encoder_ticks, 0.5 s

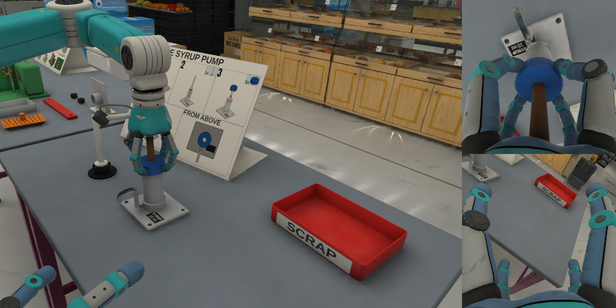R joints 20 50 -20 143 -125 48 -59, 390 -117 184, 53 80 -30, 72 -61 -34, 126, tips 0 -73 123, 72 0 123, 0 72 123, -72 0 123. L joints 73 81 -67 121 -85 85 -152, 390 320 113, -1 0 -100, -87 49 0, 46, tips 0 32 122, 31 0 122, 0 -28 122, -29 0 122. Torso joints 405. Base. Camera 472 -319 453, 11 89 -45, 99 -10 4
2278,2622,1825,3673,630,2592,1379,126,0,-73,123,72,0,123,0,72,123,-72,0,123,2876,2966,1283,3430,1082,3012,315,46,0,32,122,31,0,122,0,-28,122,-29,0,122,405,0,0,2048

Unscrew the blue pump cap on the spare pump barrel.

2278,2622,1825,3673,630,2592,1379,126,0,-73,123,72,0,123,0,72,123,-72,0,123,2871,2969,1289,3431,1085,3013,902,32,0,-1,104,-15,0,91,0,14,92,14,0,92,405,0,0,2048
